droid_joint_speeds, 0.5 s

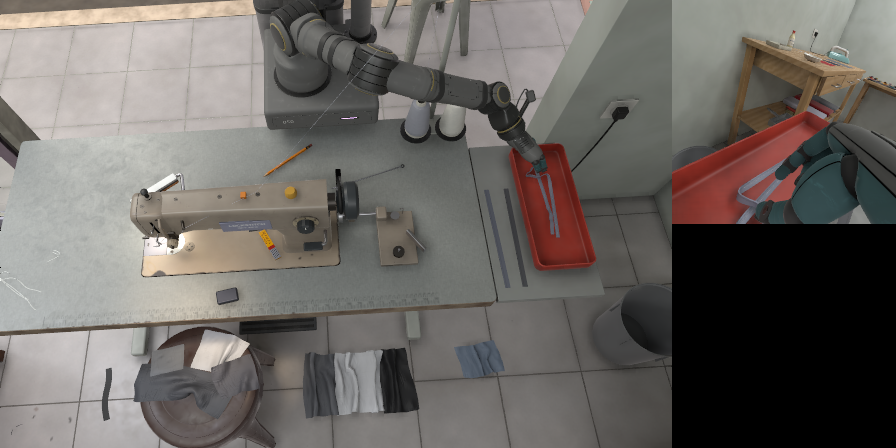R joints -31 70 55 82 54 -46 -47, 336 566 825, -2 49 -87, 95 27 13, 15, tips 12 21 105, 13 58 106, 5 37 62. Torso joints 517. Base. Camera 990 57 1942, -43 0 -91, 6 100 -2

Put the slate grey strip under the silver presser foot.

[0.06, -0.05, 0.02, 0.08, 0.02, 0.00, 0.03, 0.82, 0.000, 0.000, 0.000, 0.000, 0.000, 0.000, 0.000, 0.000, 0.000, 0.000, 0.000, 0.000, 0.000]
